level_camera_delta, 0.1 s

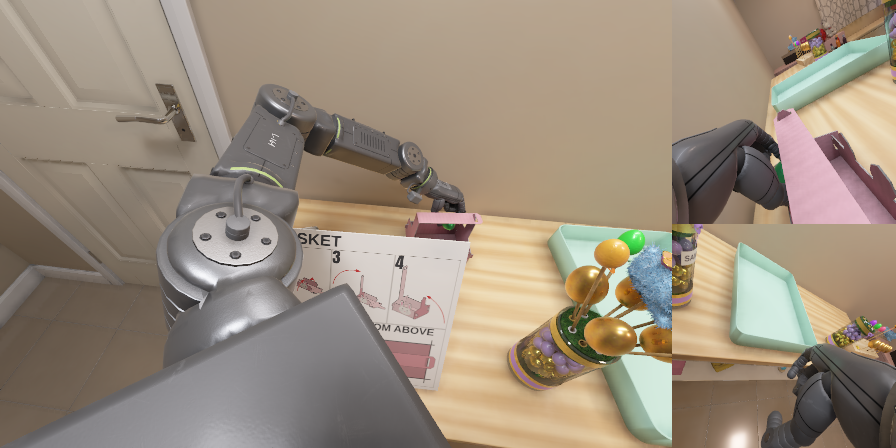R 514 480 -99, -7 99 -7, 72 10 69, 28, tips 13 11 91, 13 68 92, 5 36 62, -9 33 56, -18 33 50. L 274 556 476, 21 96 -21, -98 20 -5, 16, tips 13 -19 105, 13 -58 106, 5 -38 54, -9 -35 48, -18 -35 44. Base. Head 62 50. Camera 631, 0 77 64, 100 0 0

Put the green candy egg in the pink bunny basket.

R500500500500500500501t500500500i500500500m500500500r501500500l500500500 L499527494493500500485t501492499i501508499m500500500r500500500l500500500 B500500500 E500500
